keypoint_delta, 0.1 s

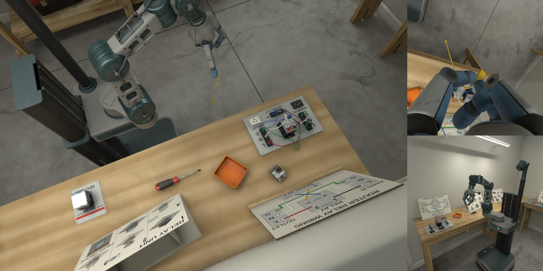R -24 802 685, 27 95 15, 96 -27 3, 1, tips 0 -9 157, -24 0 99, 0 10 156, -127 0 135. Base. Camera 1996, -7 92 38, 100 7 0

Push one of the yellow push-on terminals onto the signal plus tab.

R500500500505499500496501500t500510495i500500500m500489494r499500499 B504500500
